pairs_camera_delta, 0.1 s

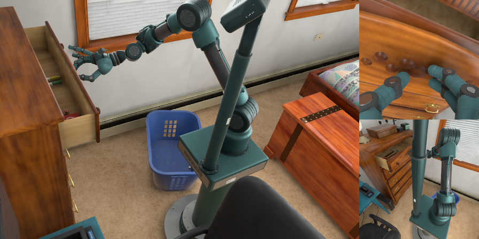R -425 -200 1409, -91 37 -19, -41 -88 25, 26, tips 0 -23 144, 35 102 130, 12 20 146, -12 21 147, -35 102 130. Camera 1914, 13 -72 -68

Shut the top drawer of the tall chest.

position x=-41 y=+13 z=-22 rotation rx=+0.2 ry=-0.1 rz=-0.2 grip=+2 thumb thumb_x=+0 thumb_y=+0 thumb_z=+0 index index_x=+0 index_y=+0 index_z=+0 middle middle_x=+0 middle_y=+5 middle_z=+2 ring ring_x=+0 ring_y=+0 ring_z=-1 little little_x=+0 little_y=+0 little_z=+0
